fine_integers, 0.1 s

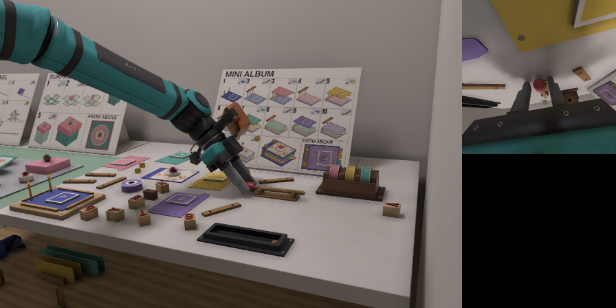R 781 50 21, 34 -55 -76, 85 53 0, 34. Base. Camera 280 -690 345, 51 82 -27, 84 -54 -5
78071,5042,2084,12045,21844,-4451,3366,0,0,0

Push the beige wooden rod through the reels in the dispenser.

78078,5044,2085,12043,21845,-4448,1366,0,-1,0
